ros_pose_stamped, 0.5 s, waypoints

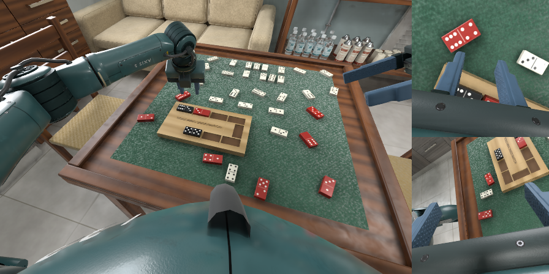R 390 -229 263, 6 85 -52, 92 -25 -29, 110. L 630 108 58, 34 0 -94, 4 -100 1, 41. Base. Head 5 50. Camera 106 7 444, 64 6 -77, 9 -100 0
right_pose: {position: {x: 0.3901, y: -0.2293, z: 0.2630}, orientation: {x: -0.732, y: -0.474, z: -0.294, w: 0.391}}
right_gripper: {position: 0.1100}
left_pose: {position: {x: 0.6299, y: 0.1084, z: 0.0579}, orientation: {x: 0.984, y: 0.019, z: 0.175, w: 0.001}}
left_gripper: {position: 0.0409}
base: {forward: 0.0000, left: 0.0000, turn_left: 0.000}
head: {pan: 0.087, tilt: 0.877}

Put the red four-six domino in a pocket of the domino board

right_pose: {position: {x: 0.3901, y: -0.2293, z: 0.2630}, orientation: {x: -0.732, y: -0.474, z: -0.294, w: 0.390}}
left_pose: {position: {x: 0.6582, y: 0.1299, z: 0.0485}, orientation: {x: 0.943, y: -0.273, z: 0.182, w: 0.059}}
base: {forward: -0.0002, left: 0.0002, turn_left: 0.000}
head: {pan: 0.084, tilt: 0.874}
